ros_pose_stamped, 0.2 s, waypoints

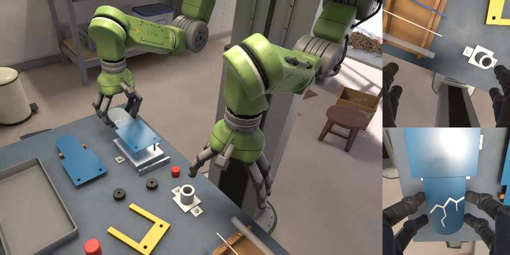R 345 -190 893, 0 -3 -100, 99 -15 0, 51, tips 19 -35 146, 18 33 147, -18 33 147, -18 -35 146. L 360 198 943, 0 0 -100, 23 -97 0, 126, tips 18 74 147, 18 -74 147, -18 -74 147, -18 74 147. Base. Camera 705 375 1377, -60 -50 -62, -67 74 5
right_pose: {position: {x: 0.3450, y: -0.1901, z: 0.8932}, orientation: {x: 0.758, y: 0.652, z: -0.011, w: 0.010}}
right_gripper: {position: 0.0514}
right_thumb: {thumb_x: 0.0186, thumb_y: -0.0348, thumb_z: 0.1465}
right_index: {index_x: 0.0184, index_y: 0.0326, index_z: 0.1467}
right_middle: {middle_x: -0.0184, middle_y: 0.0326, middle_z: 0.1468}
right_ring: {ring_x: -0.0184, ring_y: -0.0345, ring_z: 0.1465}
left_pose: {position: {x: 0.3597, y: 0.1982, z: 0.9431}, orientation: {x: 0.993, y: 0.115, z: -0.001, w: 0.000}}
left_gripper: {position: 0.1261}
left_thumb: {thumb_x: 0.0184, thumb_y: 0.0740, thumb_z: 0.1466}
left_index: {index_x: 0.0184, index_y: -0.0741, index_z: 0.1465}
left_middle: {middle_x: -0.0184, middle_y: -0.0741, middle_z: 0.1465}
left_ring: {ring_x: -0.0184, ring_y: 0.0741, ring_z: 0.1465}
base: {forward: 0.0000, left: 0.0000, turn_left: 0.000}

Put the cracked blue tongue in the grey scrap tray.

right_pose: {position: {x: 0.3682, y: -0.1888, z: 0.8940}, orientation: {x: 0.758, y: 0.652, z: -0.007, w: 0.007}}
right_gripper: {position: 0.0367}
right_thumb: {thumb_x: 0.0186, thumb_y: -0.0313, thumb_z: 0.1462}
right_index: {index_x: 0.0184, index_y: 0.0260, index_z: 0.1457}
right_middle: {middle_x: -0.0184, middle_y: 0.0260, middle_z: 0.1457}
right_ring: {ring_x: -0.0184, ring_y: -0.0278, ring_z: 0.1456}
left_pose: {position: {x: 0.3595, y: 0.1982, z: 0.9431}, orientation: {x: 0.993, y: 0.115, z: -0.001, w: 0.000}}
